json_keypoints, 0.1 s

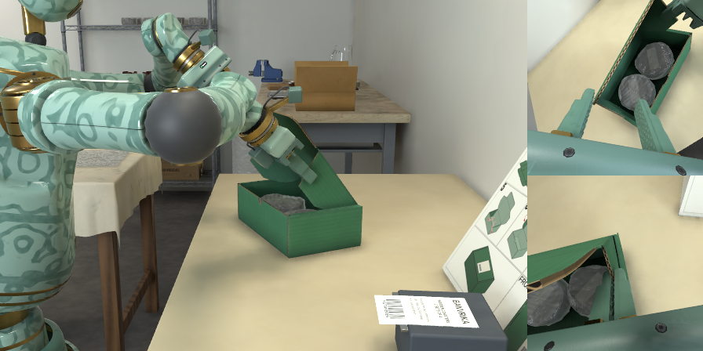R 549 -277 152, 71 -1 -70, -1 -100 -1, 2. L 500 -67 256, 63 -37 -68, -78 -29 -56, 50. Base. Camera 51 -1196 418, 40 88 -25, 91 -41 0
{"right": {"points": [464.0, -276.1, 236.0, 549.4, -265.8, 151.6, 549.1, -287.7, 151.5]}, "left": {"points": [424.4, -21.7, 337.3, 473.1, -76.7, 236.2, 527.2, -56.5, 275.4]}, "base": [0.0, 0.0, 0.000]}

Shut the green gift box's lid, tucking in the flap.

{"right": {"points": [464.8, -276.8, 235.1, 549.9, -267.3, 150.4, 549.6, -287.4, 150.3]}, "left": {"points": [435.8, -66.8, 352.4, 478.7, -118.0, 247.7, 529.1, -115.9, 286.8]}, "base": [-0.1, -0.2, 0.000]}
